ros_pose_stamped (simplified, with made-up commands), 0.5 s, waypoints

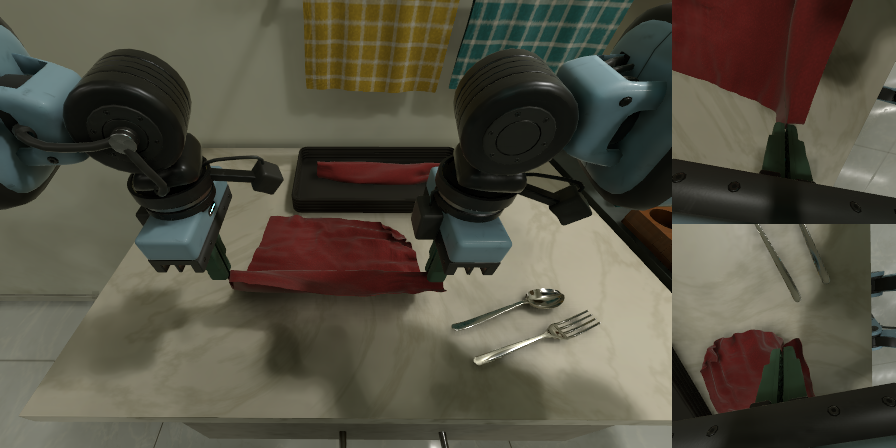R 447 -128 904, 4 -1 -100, -100 1 -4, 2. L 450 151 903, 4 0 -100, -100 0 -4, 2. Base. Head 0 45. Camera 227 0 1205, 71 0 -71, 0 -100 0
right_pose: {position: {x: 0.4466, y: -0.1276, z: 0.9043}, orientation: {x: -0.703, y: 0.710, z: -0.017, w: 0.013}}
right_gripper: {position: 0.0022}
left_pose: {position: {x: 0.4498, y: 0.1509, z: 0.9035}, orientation: {x: -0.707, y: 0.707, z: -0.014, w: 0.016}}
left_gripper: {position: 0.0017}
base: {forward: 0.0000, left: 0.0000, turn_left: 0.000}
head: {pan: 0.001, tilt: 0.784}

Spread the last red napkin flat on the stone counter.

right_pose: {position: {x: 0.3942, y: -0.1275, z: 0.8539}, orientation: {x: -0.703, y: 0.711, z: -0.005, w: 0.000}}
right_gripper: {position: 0.0052}
left_pose: {position: {x: 0.3988, y: 0.1518, z: 0.8531}, orientation: {x: -0.707, y: 0.708, z: 0.000, w: 0.003}}
left_gripper: {position: 0.0053}
base: {forward: 0.0000, left: -0.0001, turn_left: 0.000}
